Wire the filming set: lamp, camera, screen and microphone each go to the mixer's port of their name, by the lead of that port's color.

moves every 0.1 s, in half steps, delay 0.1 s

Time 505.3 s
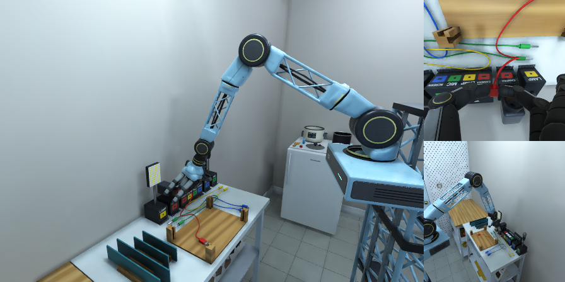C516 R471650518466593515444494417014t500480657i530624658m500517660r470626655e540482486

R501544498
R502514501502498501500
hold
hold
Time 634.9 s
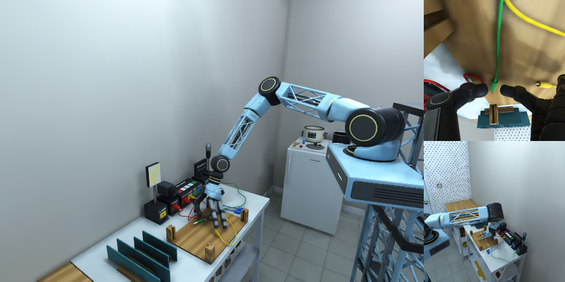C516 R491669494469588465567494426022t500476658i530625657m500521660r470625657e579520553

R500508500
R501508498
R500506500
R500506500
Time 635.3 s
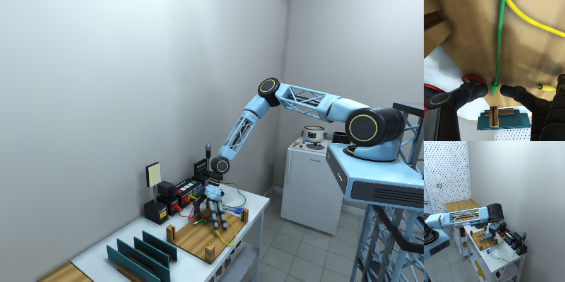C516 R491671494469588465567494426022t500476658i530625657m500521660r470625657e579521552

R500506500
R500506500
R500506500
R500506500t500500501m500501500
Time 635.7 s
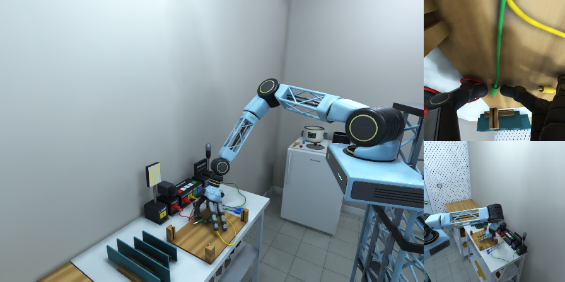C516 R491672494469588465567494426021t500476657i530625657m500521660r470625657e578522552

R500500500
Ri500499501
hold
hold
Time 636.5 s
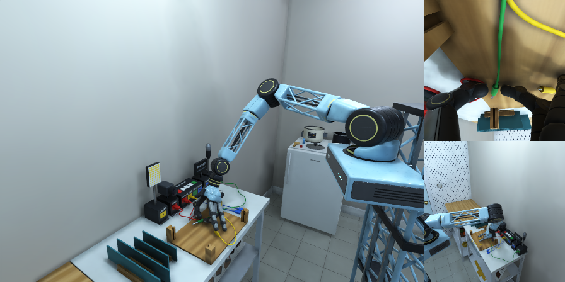C516 R491672494469588465567495426022t500476658i530625657m500522661r470625657e578522552

hold
R503500499t500499501
R504500502
R504500502
R504502502
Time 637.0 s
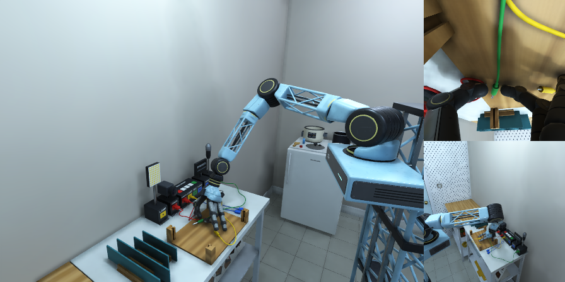C516 R491672494469588465567495426022t500476658i530625657m500522661r470625657e579522552

hold
hold
hold
R501504503t500503500m500497500
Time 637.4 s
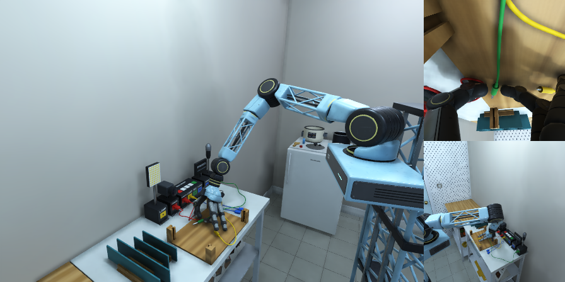C516 R491672494469588465567495426023t500476658i530625657m500522661r470625657e579522552

Rt500505500m500494500
R504504502
Rt500500499m500494500
R504506500t500502498m500497498r500499500
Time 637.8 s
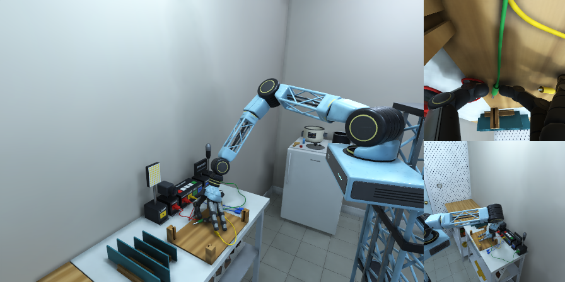C516 R491672494468588465567495426016t500478659i530625657m500517661r470625657e579522552

Rt500504497i500496503m500495497r500497502
Rt500505498i500494505r500496504
Ri500493506r500495504
Rt500505498m500497499r500494505
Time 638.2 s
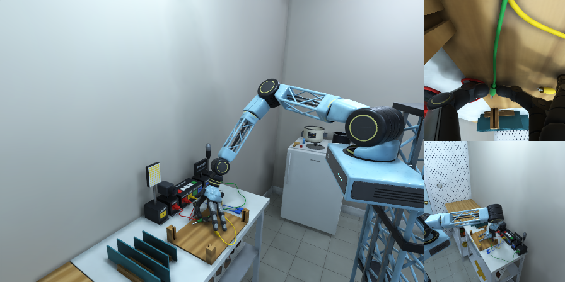C516 R491672494469588465567495426011t500478658i530623658m500512658r470622659e579522553

Rt500506498i500492506m500497499r500494505
Rt500506498m500496499r500494505
Rt500507498i500492506m500496499r500494504
Rm500495498r500497502
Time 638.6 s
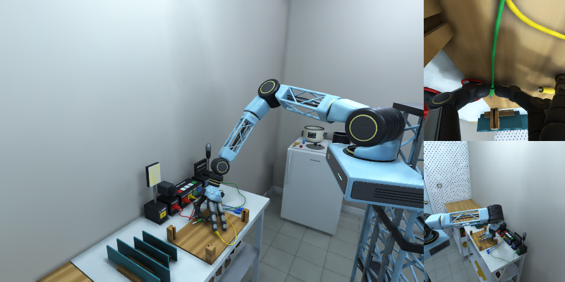C516 R491672494469588465567494426007t500480658i530621659m500510658r470615665e580523553

Rt500508497m500494497r500497502
Rt500509497i500492506m500492497r500496502
Rt500509496m500492496r500495503
Rt500510496m500491496r500495503
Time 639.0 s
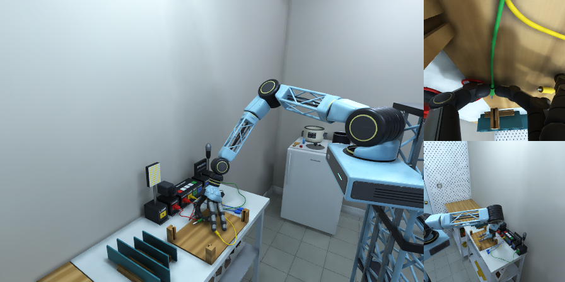C516 R491672494469588465567494426006t500481658i530621660m500510659r470609669e580523553

Rt500510495i500492506m500489494r500497502
R501504498t500511495
R501500498m500488493r500501500
R501492498t500512494m500487493r500502499
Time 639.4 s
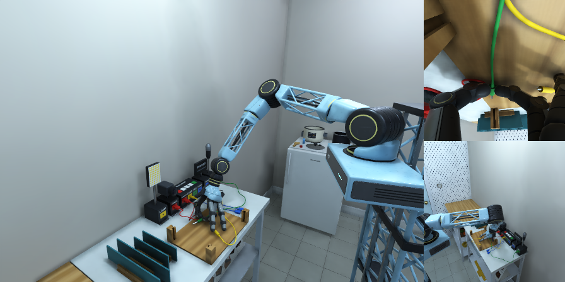C516 R491672494469588465567493426006t500481658i530620661m500510659r470606671e580523553

R500478500t500512494m500486492r500502498
R501464503t500513493i500494505m500484491
R503450503i500494504m500483490r500501499
R504440506499502502500t500514492i500492505r500497502
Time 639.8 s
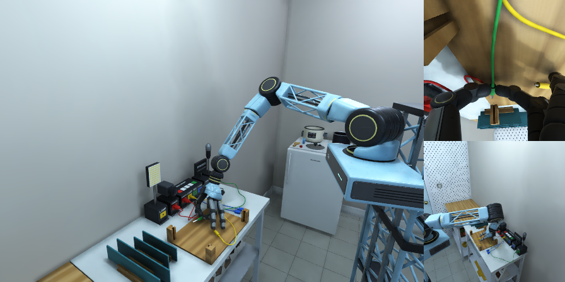C516 R492667494469588465567494426006t500482659i530613666m500511660r470607669e582517553

R507430514497504501500t500513493i500492505m500484491r500494504
R513426525498508499500t500514492i500492505m500482489r500492504
R522418540496520498500i500492505r500492504
R526414550494532499500t500513492i500492504m500482489r500493504
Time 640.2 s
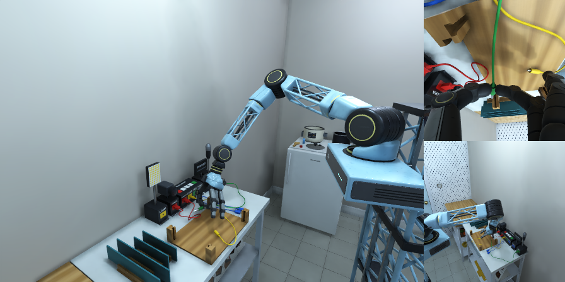C516 R493652498467588466563494423006t500482659i530603672m500512660r470601673e591504554

R530412556493540501500t500514491m500480487r500495503
R532412562493544501500t500516490m500478486
R533418564492546499500t500516489m500477485r500499500
R535430570492548499500i500501499r500502499
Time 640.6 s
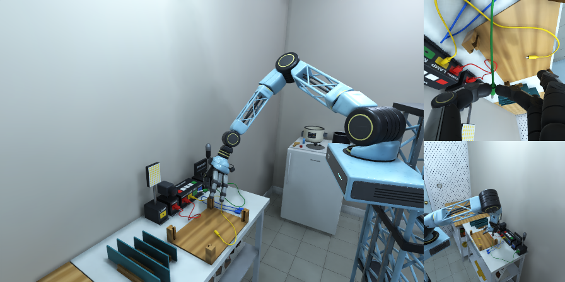C516 R499633511457586473537490408006t500483659i530596676m500511660r470596676e604483550

R537448581492550499500t500517489i500503498m500476484r500504498
R538462588492552499500t500517488i500504498m500475483r500505498
R539472591491552501500t500518488i500504498r500504498
R540478593491550501500m500474482
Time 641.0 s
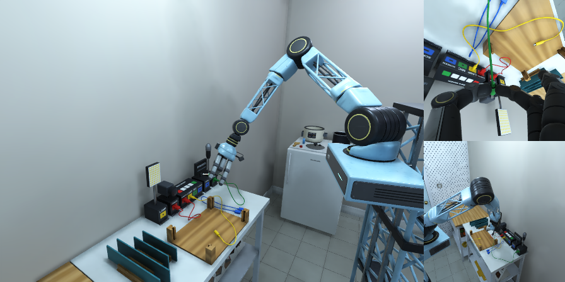C516 R507622529450586485500483401006t500482659i530599674m500511660r470600674e612470545

R533486586492550499500t500519487
R518496571494546499500
R493514536494540499500m500473480
R475528507496536498500t500520486i500499501m500472480r500499500e411488458
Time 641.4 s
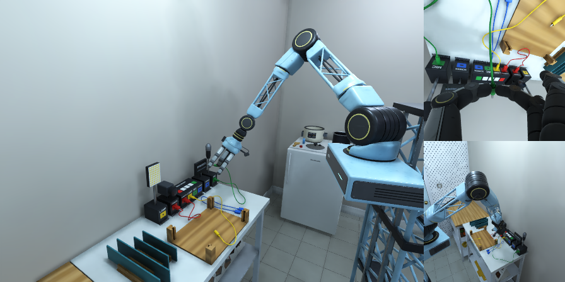C516 R513620545447585497470478407005t500483660i530601673m500511660r470601673e614465542

R462540488496530498500e394500457
R447552475498526499500t500521485i500498501m500471479r500498501e382516456
R441562466499518497500e385532464
R442564467501508498500t500522484i500498501m500470477r500498501e399542472
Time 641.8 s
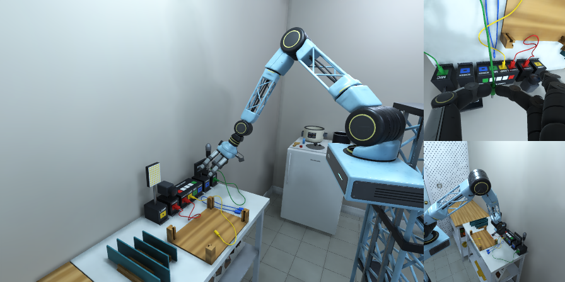C516 R504629543448585506449475418005t500482660i530599674m500511660r470600674e590468533

R448566469e412550482
R453568473e424556489
R460566476t500523483i500498501m500469476r500498501e436556492
R468560482e450552496
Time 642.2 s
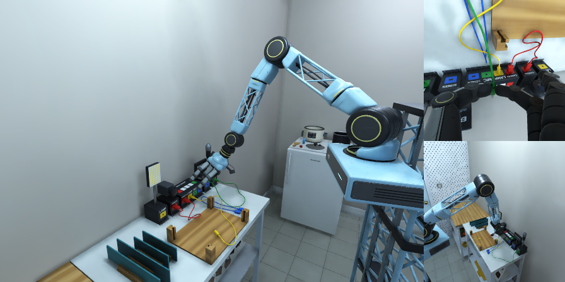C516 R493643537449586507447475419005t500483660i530598675m500511660r470598675e574479531

R481552489i500497501m500468475r500498501e462546501
R486540496e474536504
R494530499i500498501m500469476r500498501
R497522501t500520486i500496502m500473481r500495502
